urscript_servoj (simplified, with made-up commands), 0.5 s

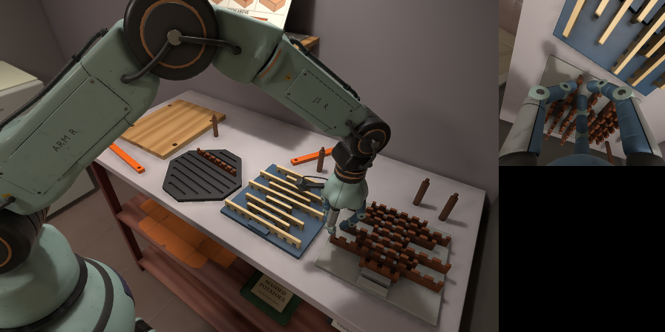R joints 38 41 83 5 52 -43, 446 -354 926, -1 1 -100, 100 3 -1, 18, tips 0 -17 147, 15 9 146, -15 9 146. Torso joints 292. Camera -14 -469 1455, 61 48 -63, 60 -80 -3
servoj([0.6576, 0.7232, 1.4444, 0.0929, 0.9016, -0.7432])
rq_move(222)
set_thumb([0.000, -0.017, 0.147])
set_index([0.015, 0.009, 0.146])
set_middle([-0.015, 0.009, 0.146])
set_torso([0.292])

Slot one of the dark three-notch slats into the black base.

servoj([0.8088, 0.8911, 1.1508, 0.1044, 1.0255, -0.9214])
set_middle([-0.014, 0.009, 0.146])
